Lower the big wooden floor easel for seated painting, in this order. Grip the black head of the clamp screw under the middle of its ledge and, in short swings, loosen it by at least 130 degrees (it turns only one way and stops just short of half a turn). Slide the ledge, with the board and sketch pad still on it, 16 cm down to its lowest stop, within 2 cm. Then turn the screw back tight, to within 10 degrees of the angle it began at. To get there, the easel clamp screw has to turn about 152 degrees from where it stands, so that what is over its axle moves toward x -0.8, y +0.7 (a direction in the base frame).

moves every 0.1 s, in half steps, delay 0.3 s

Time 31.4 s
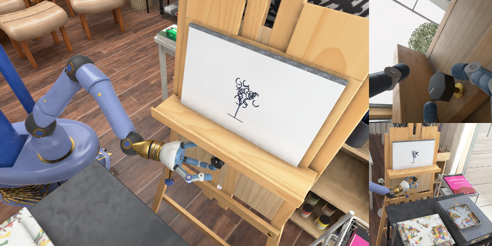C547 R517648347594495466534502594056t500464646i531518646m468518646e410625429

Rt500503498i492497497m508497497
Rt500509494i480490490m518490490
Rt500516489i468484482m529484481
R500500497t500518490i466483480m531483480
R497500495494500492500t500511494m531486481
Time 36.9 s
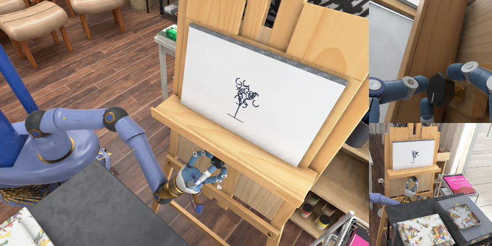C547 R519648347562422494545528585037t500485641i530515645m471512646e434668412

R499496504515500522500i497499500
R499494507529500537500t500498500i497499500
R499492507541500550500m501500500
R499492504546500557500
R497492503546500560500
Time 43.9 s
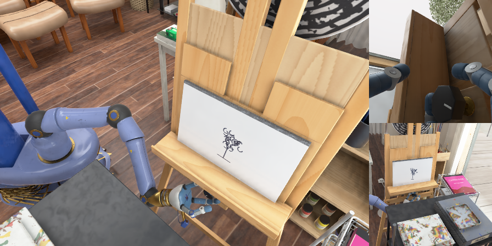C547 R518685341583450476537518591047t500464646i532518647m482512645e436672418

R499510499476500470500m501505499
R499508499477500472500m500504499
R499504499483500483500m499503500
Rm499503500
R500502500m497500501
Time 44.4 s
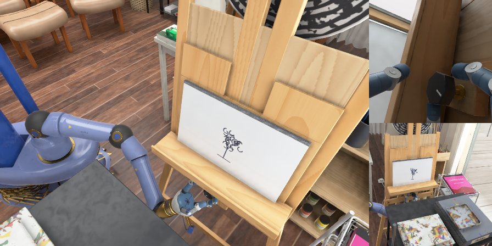C547 R516687344565425490543527586053t500464646i532518647m476519645e435691407

Rm494497502
Rm494496502
Rt500502500i497498499m498495501
R501500501500500497500t500507500i492495499m505494500
Rt500511501i489494500m510493500
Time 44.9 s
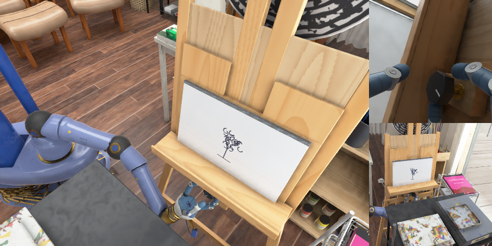C547 R516687344559420496545530584055t500464646i532518647m473521645e434697401

R501500501499500499500t500511500i490494500m510494500
Rt500512500i502501500m504498500
Rt500501499i494497498m505498498
Rt500506496i484491493m516492493
R500498500t500513491i472485485m526486485
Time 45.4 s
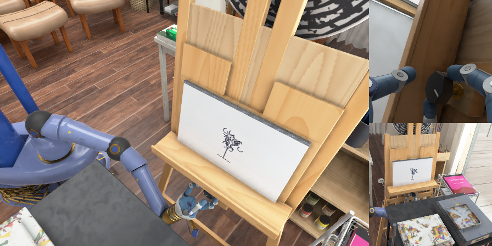C547 R516688344558419497546530584041t500474647i527515648m475514647e433699400

R500498500501500501500t500520488i466482479m532482479
R499498499508500509500t500515492
R494498497515500519500t500506497i467486481m531487481
R494496497523500526500t500501500i467487481
R493496496527502532500i466488481
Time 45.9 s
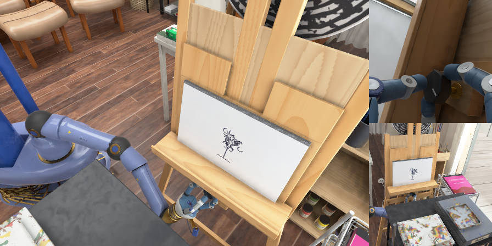C547 R517687345559419497545530584029t500487641i526511646m477510646e433698401

R493496496532502539500
R494494497535502542500
R494494497535502542500
R496494496535500542500t500502499i466490481m531489482
R496494496533500541500
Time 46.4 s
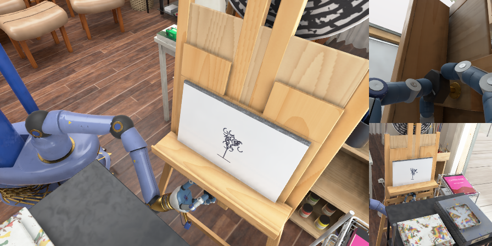C547 R517687345575436484539524589022t500493637i526507645m477508645e437680416

R496496496530502538500
R496496496526502534500
R496498496521502527500i474492487m524490488
R496500496512502516500t500501500i491497497m509497497
Rt500499500i501500500m500501500
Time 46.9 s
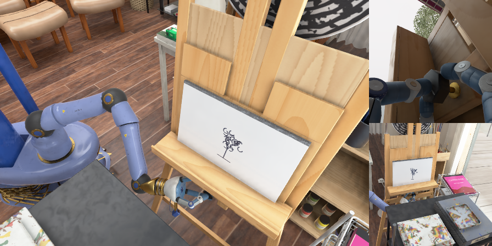C547 R517687345593479469533507594022t500493637i525507645m477507644e431656427

R497504495489500488500i501501500m499501500
R498504496476500470500t500498500i501501500
R501506496463500454500t500497501i501501500m499500500
R503508497453500442500t500490503i504504500m497503500
R501510496450500436500t500480506i507509500m493508501
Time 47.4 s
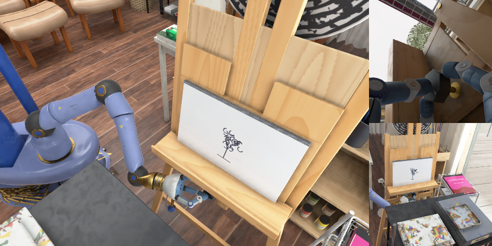C547 R516687344594489468533504594026t500492637i528508646m475509645e429651428

R498510496450502436500t500489508i495505500m503505501
R498510496457502443500t500497506i488500501m510500501
R498506496468500455500t500505504i489497501m510497501
R497504497482500476500t500503501i496499500m499501500
R496502499492500491500t500501499i494498498m505498498
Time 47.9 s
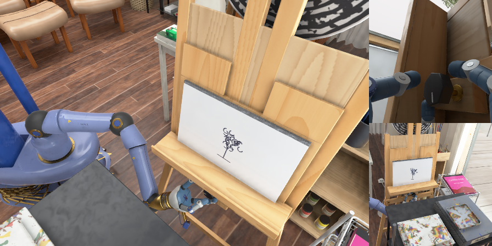C547 R517687344578440482538523590043t500478642i532513646m471513646e437683414

Rt500508496i484492493m516492493
Rt500517491i472485485m527485486
Rt500523487i464481477m534481478
R497500497501500501500t500516490
R496500496508500509500t500508495
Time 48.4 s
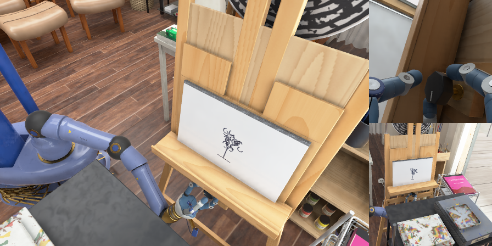C547 R516687344559419496546529584035t500481646i527514648m476513647e434698401

R494500497515500519500t500507496m532486480
R494498497521500527500
R496498499527502532500i464486479
R494498500532502539500
R494496500535500542500i464487479
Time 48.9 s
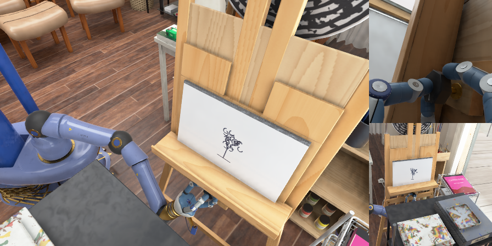C547 R517687345565424492543528586022t500494639i526509646m478509645e435693406

R494496497536500543500m533487480
R496496499535500542500i464488479
R496496499533502541500
R496496499530502538500
R496498499524500533500
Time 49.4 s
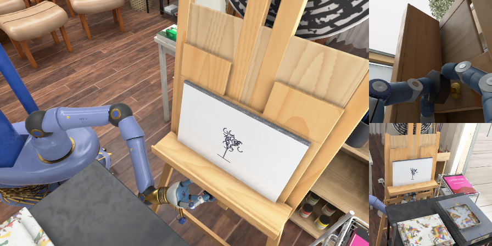C547 R517687345586456475535516592022t500494640i526508646m477508645e435670423

R496498499520500526500t500506496i471491485m525489486
R496500499512500516500t500502499i490497497m510496497
R496502499506500508500t500499500i501500500m500501500
Rt500499500i501501500m499501500
Rt500498500i501501500
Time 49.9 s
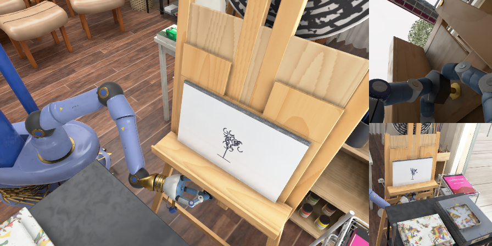C547 R517687345594490468533503594022t500494640i526508646m477508645e429651428

Rt500497500i502501499m500500499
Rt500491502i504504500m497503500
Rt500479505i508508500m492508500
Rt500477505i506509500m490511500
Rt500482504i503506500m494507500
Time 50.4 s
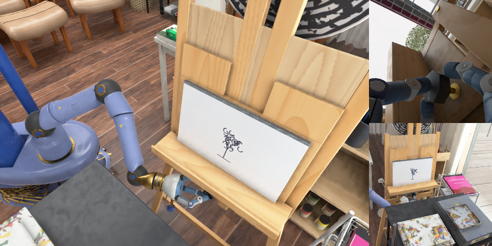C547 R516687344594494468533502595028t500492640i528509647m474510646e428649428

Rt500490502i499502500m499502500
R500498500499500499500m503499500
R500500497488500484500t500497501i498500500
R500504497474500466500
R501508496460500451500
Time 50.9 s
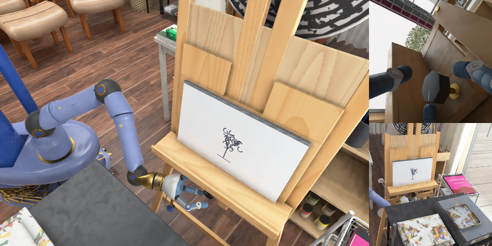C547 R516687344594495468533502595058t500466646i534518646m465519646e428649428

R501508496451502440500
R501510496448502435500
R500510494450500433500t500503500i498499500m502499500
R497510495456500442500t500509500i493496500m507496500
R496508496466502454500t500513500i490494500m510494500
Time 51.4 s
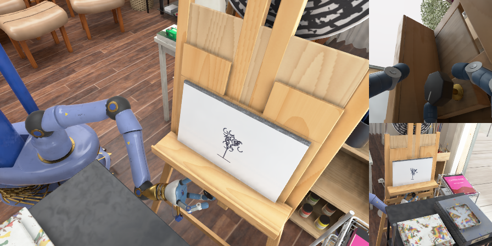C547 R517687344586456475535517592057t500464647i532518647m468518646e435670423

R496504499480500474500t500513500i490494500m510494500
R496502499492500491500i500501500m510494500
Rt500506500m499501500
Rt500503498i492497497m505498497
Rt500510495i480490492m515492492
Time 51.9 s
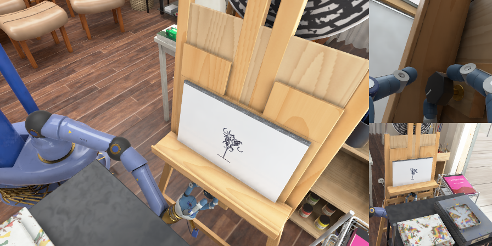C547 R516687344558418497546530584040t500476647i527514647m475514647e433700400

R500500500501500501500t500517490i469483485m527485485
R500500500506500508500t500521487i463480478m533482479
R497498500514500515500t500514492
R494498497518500522500t500506497
R494498497521500527500i464486479m532487481
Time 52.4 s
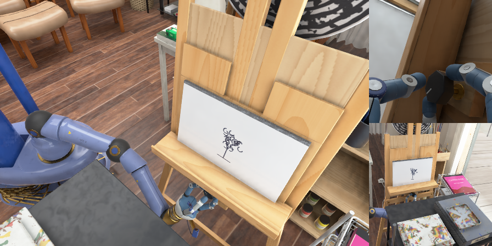C547 R516687344557418498546530583028t500489642i527512647m477510646e433700400

R494496497526500531500
R494496497530500535500
R496496499532502539500i464487479
R496496499532502539500
R496496499530500538500t500506496m532488481
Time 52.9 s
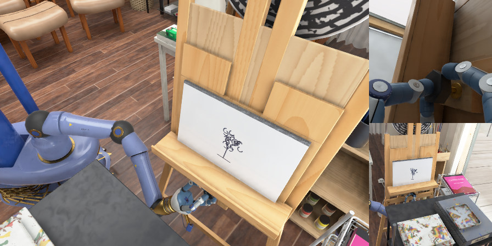C547 R517687345573434486540525588021t500496638i526509646m478508645e437685413

R494496497530500538500
R497496497529502537500
R497496497526502531500
R496498499521500527500i464488479
R494500497517500523500t500504497i473489486m525490487
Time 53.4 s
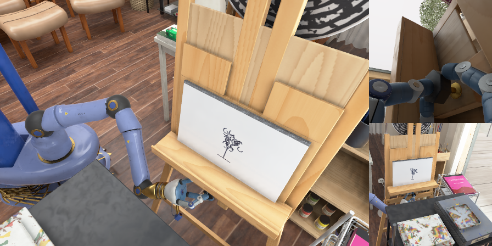C547 R516687345591468471534512593021t500496638i526508646m477507645e434663426

R496500496511502515500t500502499i490497497m509497497
Rt500499500i501500500m500500501
R497502497503500503500t500499500i501501500m499500500
Rt500498500i501501499m499500499
Rt500497500i501501499m499501499
